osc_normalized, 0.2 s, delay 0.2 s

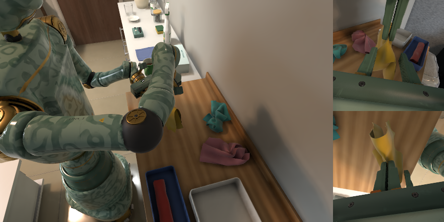R 464 -53 219, 0 0 -100, -86 -51 0, 2. L 436 -18 193, 48 -85 -20, -87 -49 1, 44. Base. Camera 371 -551 767, 12 63 -77, 98 -20 -1

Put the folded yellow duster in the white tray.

[0.000, 0.000, 0.000, 0.000, 0.000, 0.000, 0.97, -0.003, 0.001, -0.003, 0.000, 0.000, 0.000, 0.41, 0.000, 0.000, 0.000]
